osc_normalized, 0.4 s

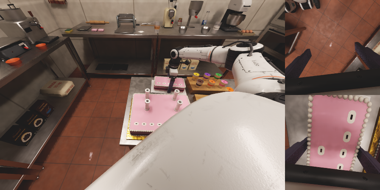R 445 -570 36, 0 0 -100, -70 71 0, 128. L 360 360 327, 0 1 -100, 0 100 1, 128. Base. Head -39 48. Camera 131 -50 558, 52 -42 -75, -63 -78 0

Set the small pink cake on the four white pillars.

[0.000, 0.000, 0.000, 0.000, 0.000, 0.000, -0.84, 0.000, 0.000, 0.000, 0.000, 0.000, 0.000, -1.00, 0.000, 0.000, 0.000, 0.000, 0.000]
